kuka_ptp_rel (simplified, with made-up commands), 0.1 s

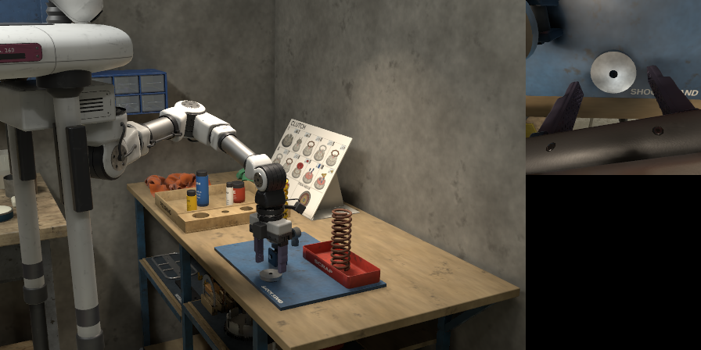R joints -28 96 104 123 94 75 -96, 582 -211 56, 2 0 -100, 1 -100 0, 77. Torso joints 687. Camera -361 -1325 675, 61 75 -26, 77 -64 0

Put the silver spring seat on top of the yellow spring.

PTP_REL {A1 0.19, A2 -0.48, A3 0.84, A4 -0.24, A5 0.84, A6 -0.47, A7 -0.13}
GRIP(67.5)
